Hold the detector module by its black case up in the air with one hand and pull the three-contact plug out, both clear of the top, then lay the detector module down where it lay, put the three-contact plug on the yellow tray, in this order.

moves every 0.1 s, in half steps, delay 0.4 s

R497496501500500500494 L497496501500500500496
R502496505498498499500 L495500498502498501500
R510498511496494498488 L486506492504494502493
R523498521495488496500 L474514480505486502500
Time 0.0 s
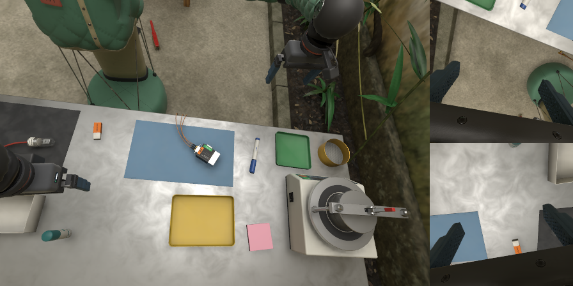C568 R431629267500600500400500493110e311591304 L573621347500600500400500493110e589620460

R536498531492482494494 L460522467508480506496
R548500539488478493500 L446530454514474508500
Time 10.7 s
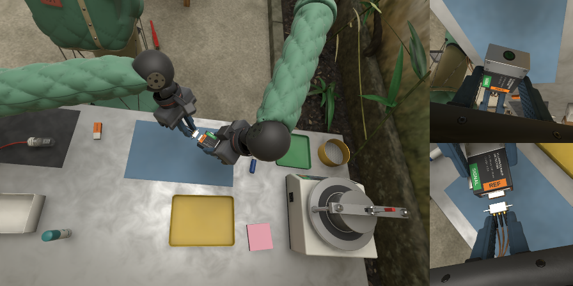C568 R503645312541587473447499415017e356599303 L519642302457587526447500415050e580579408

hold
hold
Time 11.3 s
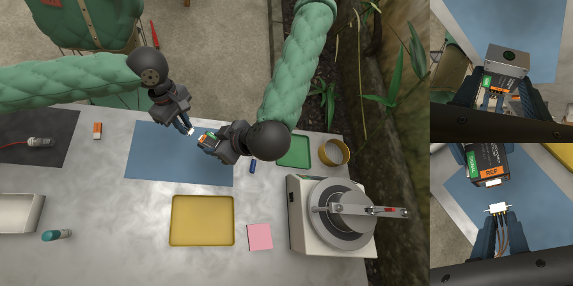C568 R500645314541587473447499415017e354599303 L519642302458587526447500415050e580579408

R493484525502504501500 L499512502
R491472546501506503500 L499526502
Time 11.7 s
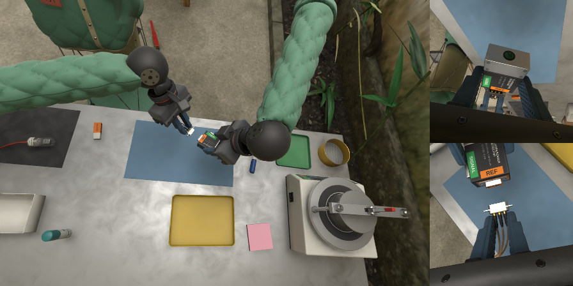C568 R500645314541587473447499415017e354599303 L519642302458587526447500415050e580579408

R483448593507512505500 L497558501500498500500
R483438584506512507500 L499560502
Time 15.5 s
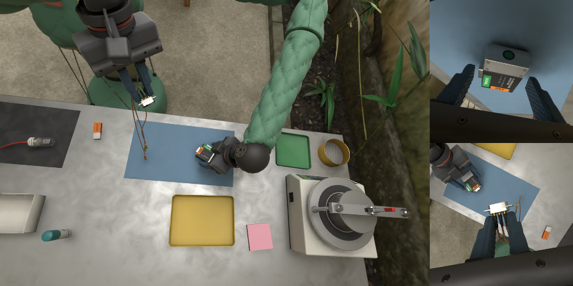C568 R479592307516596477419500442017e347569309 L519669302457586526448500415072e580586404

hold
hold
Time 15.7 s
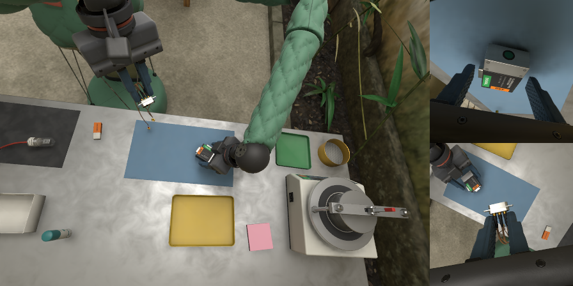C568 R479592307516596477419500442017e347569309 L519669302457586526448500415072e580586404

R502504495 L501490503
R509512484 L504482502
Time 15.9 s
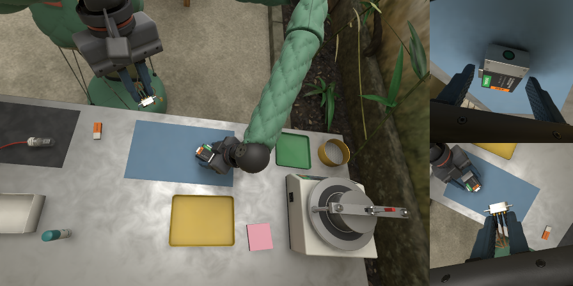C568 R479592307516596477419500442017e347569309 L519669302457586526448500415072e580586404

R518526469500498500500 L508468497
R527538453 L512454497
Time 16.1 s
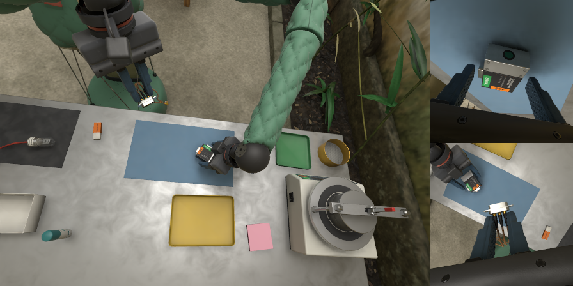C568 R479592307516596477419500442017e347569309 L519669302457586526448500415072e580586404

R536548439500496500500 L520438500
R540552435 L525430502
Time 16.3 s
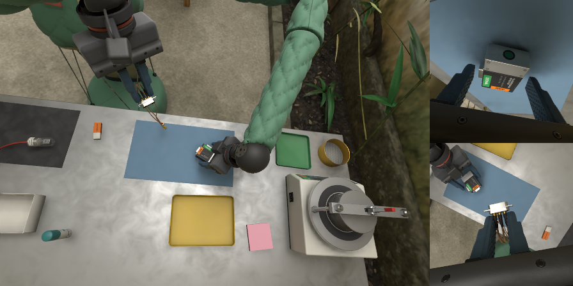C568 R479592306516596477419500442017e348570309 L519669302457586526448500415072e580586404

R541558431500496500500 L528426506e499492506
R542558429498496499500 L527432508e501498507
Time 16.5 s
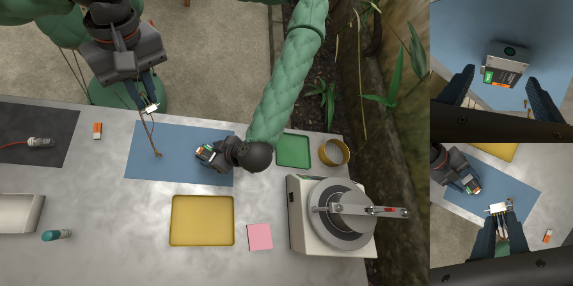C568 R481595303516596478419500441017e349572309 L520666302457586526448500415072e580585404

R543562432498496499500 L523448508
R541562433 L513466506
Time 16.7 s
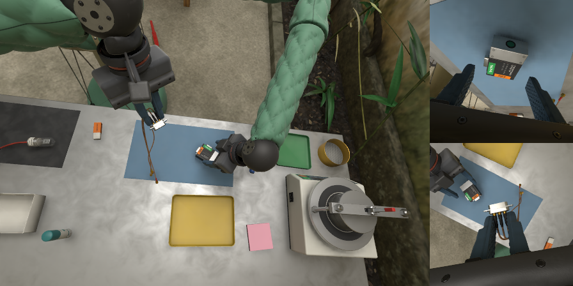C568 R484599298516596478419500441017e352575308 L521662301457586526448500415072e580584406

R536568439499498497500 L503482503
R531574444499496497500
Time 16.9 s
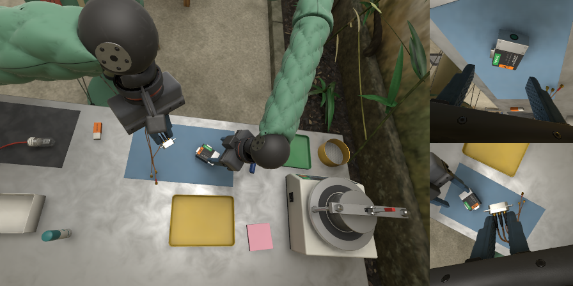C568 R490607289516596479421500439017e357579307 L525653302457586526448500415072e581583408

R528580451
R526584455498498499500
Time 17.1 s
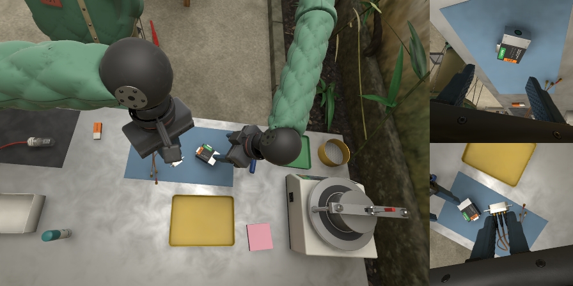C568 R494614281516596479421500438017e361584307 L528647302457586526448500415072e582583411

R526590457 L498496504
R525588459498498499500
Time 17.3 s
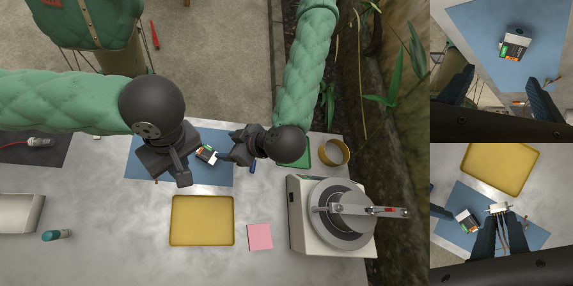C568 R499622274517596479422500438017e366588307 L529645302457586526448500415072e581583411

R525586459498496499500
R524586460
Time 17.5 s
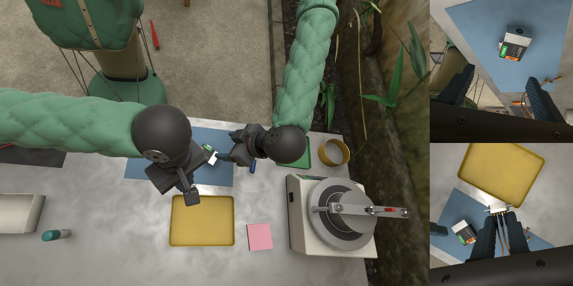C568 R502630268518596480423501436017e369593307 L529645302457586526448500415072e581582411

R520580465
R517574472
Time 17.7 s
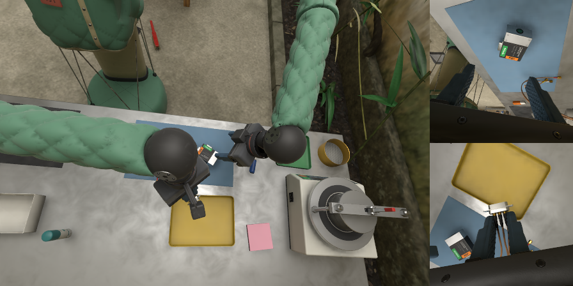C568 R505640263517596480423500436017e373599307 L529645303457586526448500415072e582583411

R511558481
R507546490
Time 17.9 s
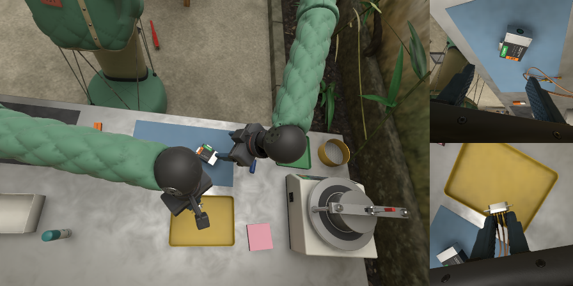C568 R508650259518596480424500435017e377604307 L529645303457586526448500415072e582583411

R500532496500500500500
R498520499
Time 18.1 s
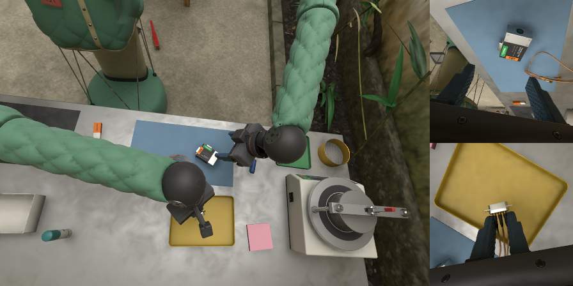C568 R510657255518596480424500435017e381609308 L529645303457586526448500415072e582582411

R500508500
R499504502
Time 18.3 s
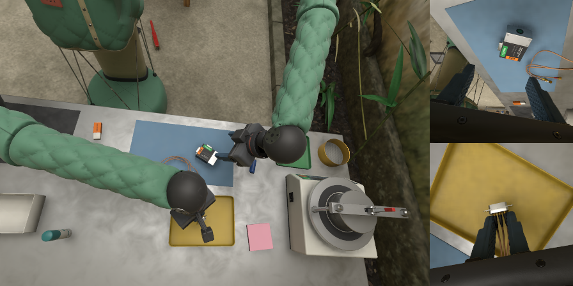C568 R512667252518596479424500435017e383613309 L529645303457586526448500415072e582583411

hold
hold
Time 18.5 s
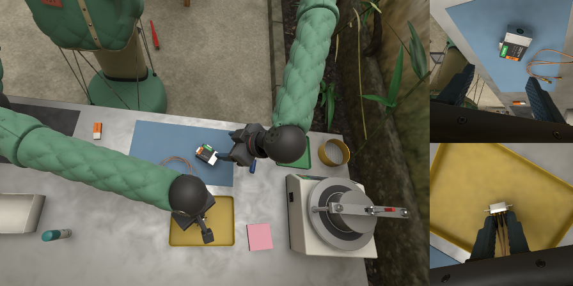C568 R513671251518596480424500435017e384615309 L529645303457586526448500415072e582583411

hold
hold
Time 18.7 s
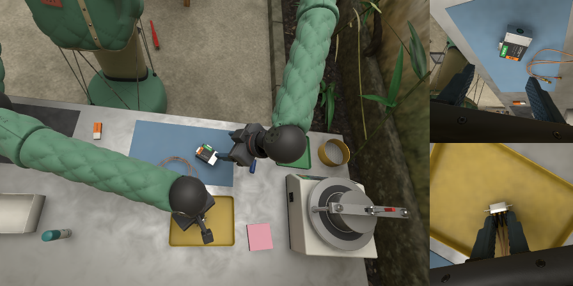C568 R513673251518596480424500435017e384616310 L529645303457586526448500415072e582583411

hold
hold
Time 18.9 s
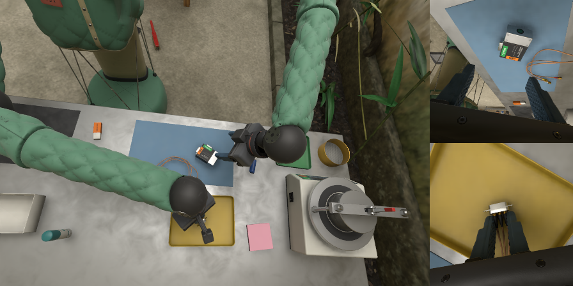C568 R513673251518596479424500434017e384616310 L529645303457586526448500415072e582583411

hold
R497496501500500500527
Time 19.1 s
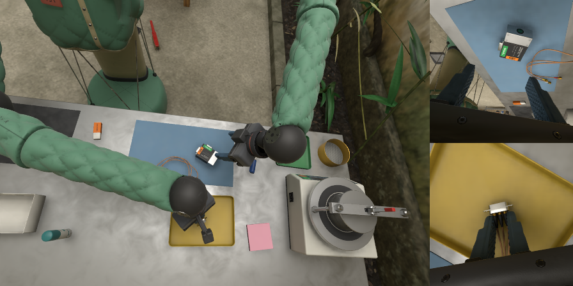C568 R513673251518596479424500434017e384616310 L529645303457586526448500415072e582582411

hold
hold
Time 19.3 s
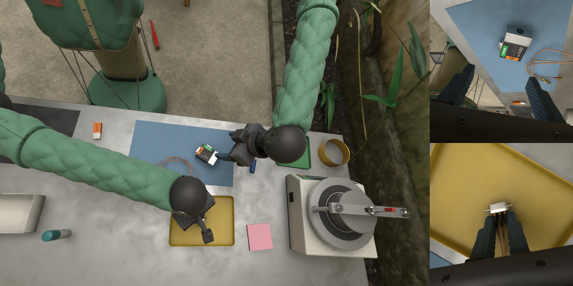C568 R513673251518596479424500434017e384616310 L529645303457586526448500415072e582582411

R498496504
R498494504
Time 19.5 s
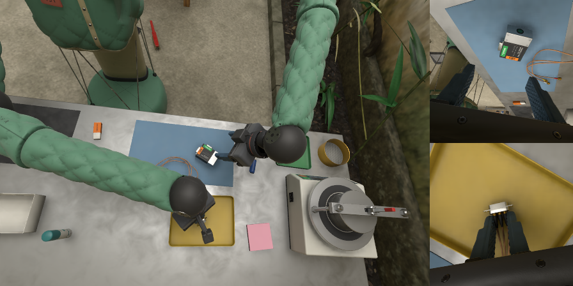C568 R513673251518596479424500434017e384616310 L529645303457586526448500415072e582582411

R497486503
R497474503500500500514
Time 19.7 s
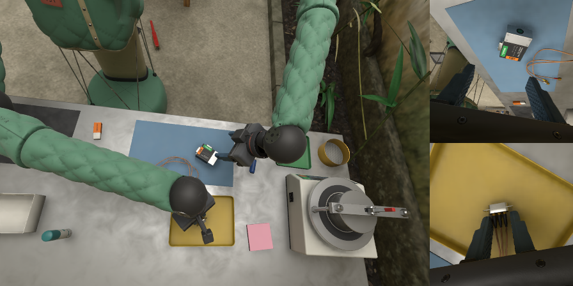C568 R513673251518596479424500434036e384616310 L529645303457586526448500415072e582582411

R496456505
R491438509500500500514
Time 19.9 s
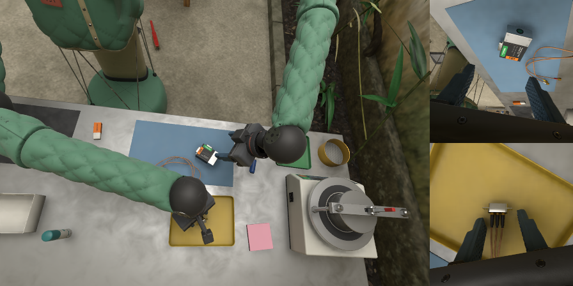C568 R513673251518596480424500434044e384616310 L529645303457586526448500415072e582582411

R487420514
R484414517e501478503
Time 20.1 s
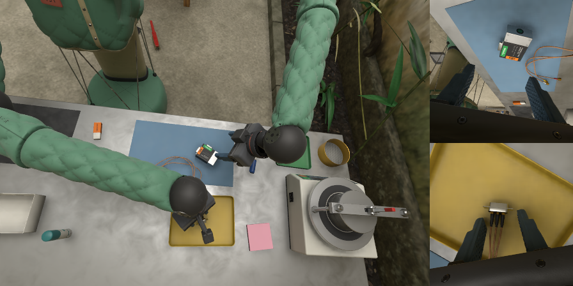C568 R513672251518596479424500434044e384616310 L529645303457586526448500415072e582582411

R484418517e503476503
R486436516
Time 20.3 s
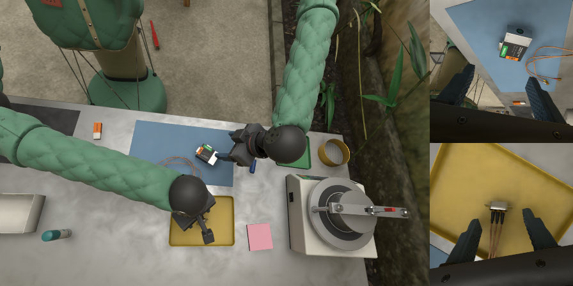C568 R513668251518596480424500434058e384614310 L529645303457586526448500415072e582583411

R491452511
R492470508
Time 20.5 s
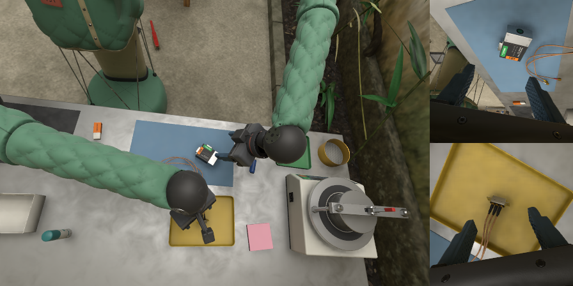C568 R512663252517596480424500435072e382609309 L529645303457586526448500415072e582583411

hold
hold
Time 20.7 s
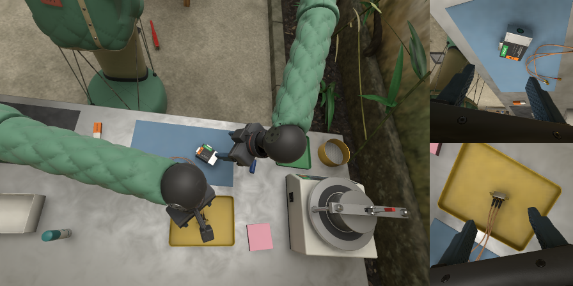C568 R510652254518596480424500435072e380606308 L529645303457586526448500415072e582582411

hold
hold
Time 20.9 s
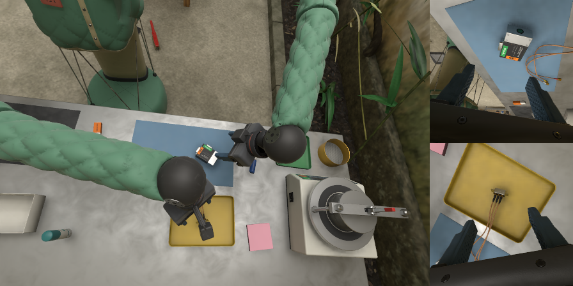C568 R509647255518596479424500434072e379603309 L529645303457586526448500415072e582583411

hold
hold
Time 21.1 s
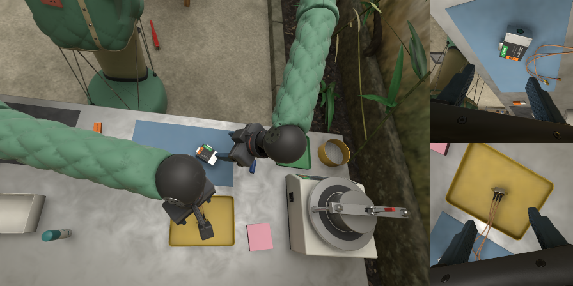C568 R509645256518596480424500434072e379602308 L529645303457586526448500415072e582583411

hold
hold
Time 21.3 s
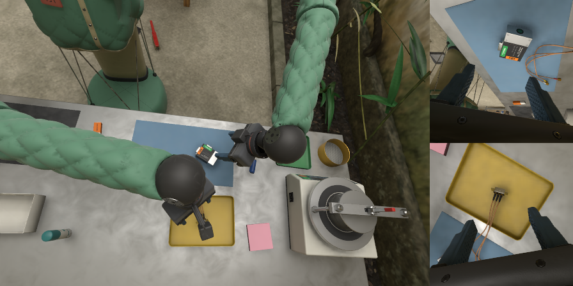C568 R509645255518596480424500434072e379602308 L529645303457586526448500415072e582583411

hold
hold
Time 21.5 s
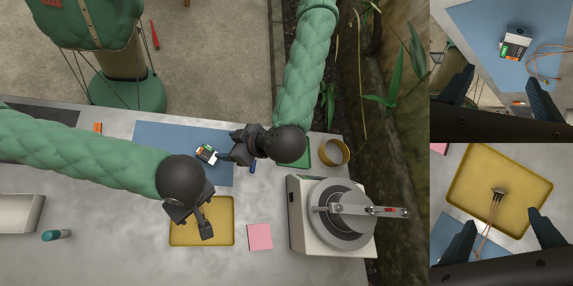C568 R509645255517596480424500434072e379602308 L529645303457586526448500415072e582583411

hold
hold
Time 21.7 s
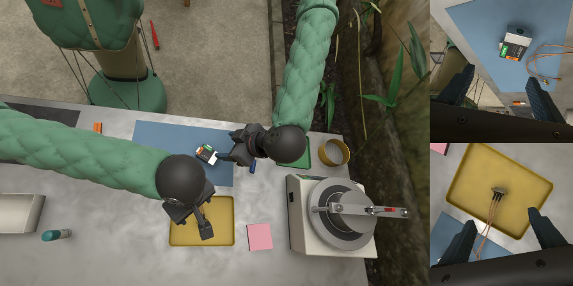C568 R509645255517596480424500434072e379602308 L529645303457586526448500415072e582583411

hold
hold
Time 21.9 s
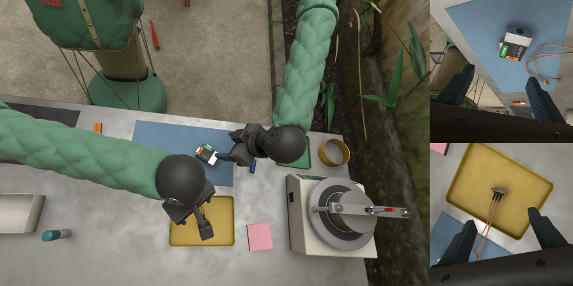C568 R509645255517596480424500434072e379602308 L529645303457586526448500415072e582583411

hold
hold
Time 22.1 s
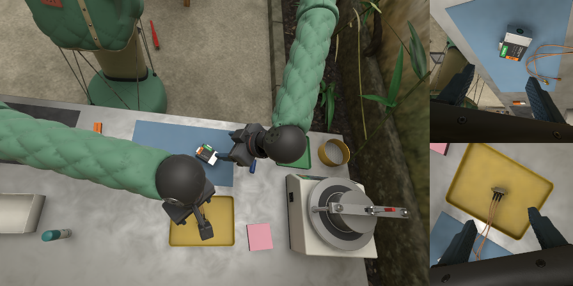C568 R509645255517596480424500434072e379602308 L529645303457586526448500415072e582583411

hold
hold
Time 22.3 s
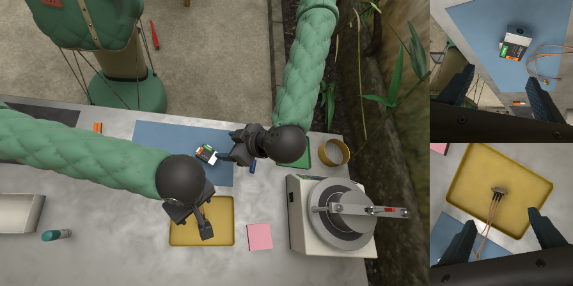C568 R509645255517596480424500434072e379602308 L529645303457586526448500415072e582583411

hold
hold
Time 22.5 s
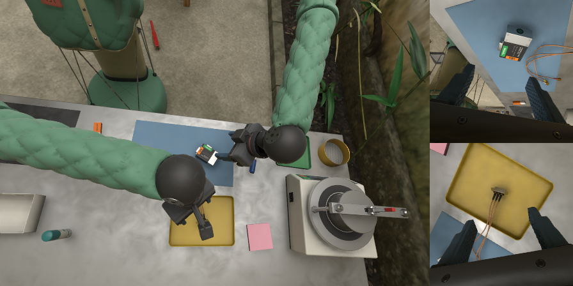C568 R509645255517596480424500434072e379602308 L529645303457586526448500415072e582583411

hold
hold
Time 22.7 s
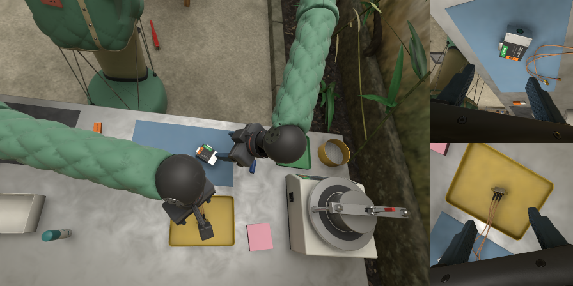C568 R509645255517596480424500434072e379602308 L529645303457586526448500415072e582583411

hold
hold
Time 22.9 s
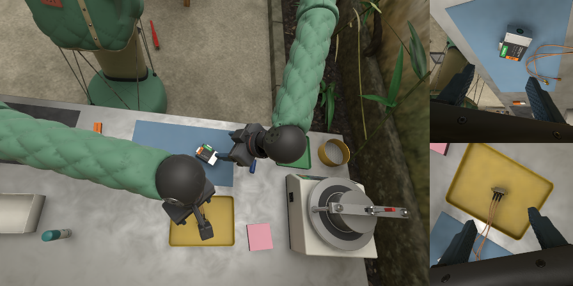C568 R509645255517596480424500434072e379602308 L529645303457586526448500415072e582583411

done
